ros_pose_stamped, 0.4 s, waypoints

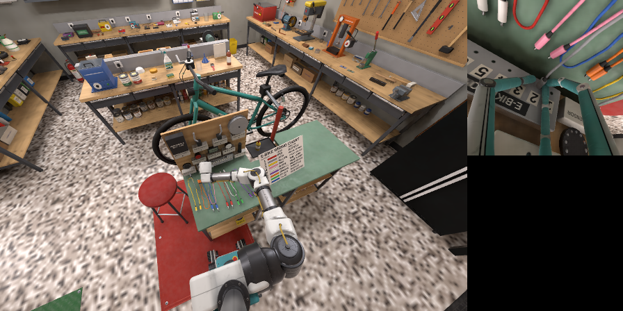R 734 12 45, 49 7 -87, -14 99 0, 14, tips 0 -28 197, 7 4 200, -3 3 199. Base. Camera 12 -27 1167, 57 -17 -80, -30 -95 -1
pose: {position: {x: 0.7337, y: 0.0120, z: 0.0452}, orientation: {x: -0.068, y: 0.964, z: 0.017, w: 0.258}}
gripper: {position: 0.0141}
thumb: {thumb_x: 0.0000, thumb_y: -0.0279, thumb_z: 0.1971}
index: {index_x: 0.0070, index_y: 0.0037, index_z: 0.2004}
middle: {middle_x: -0.0035, middle_y: 0.0030, middle_z: 0.1986}
base: {forward: 0.0000, left: 0.0000, turn_left: 0.000}

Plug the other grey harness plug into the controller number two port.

pose: {position: {x: 0.7341, y: 0.0125, z: 0.0455}, orientation: {x: -0.071, y: 0.965, z: 0.018, w: 0.254}}
gripper: {position: 0.0180}
thumb: {thumb_x: 0.0000, thumb_y: -0.0255, thumb_z: 0.1974}
index: {index_x: 0.0050, index_y: 0.0027, index_z: 0.1988}
middle: {middle_x: -0.0151, middle_y: 0.0041, middle_z: 0.2020}
base: {forward: 0.0002, left: 0.0003, turn_left: 0.000}
